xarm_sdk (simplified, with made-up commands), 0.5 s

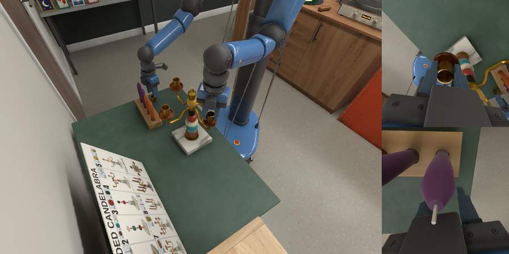R 516 -207 801, 0 0 -100, -6 -100 0, 43. L 567 241 1002, 0 0 -100, 49 -87 0, 29. Base. Camera 950 536 1519, -45 -46 -77, -72 69 0
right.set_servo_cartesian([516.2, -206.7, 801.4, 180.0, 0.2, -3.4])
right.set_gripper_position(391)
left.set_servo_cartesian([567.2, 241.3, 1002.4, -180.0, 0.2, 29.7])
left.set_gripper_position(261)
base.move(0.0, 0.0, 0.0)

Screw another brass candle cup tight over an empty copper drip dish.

right.set_servo_cartesian([516.4, -206.6, 801.3, 180.0, 0.2, -3.4])
left.set_servo_cartesian([567.5, 241.4, 1002.0, -180.4, 0.0, -33.2])
left.set_gripper_position(165)
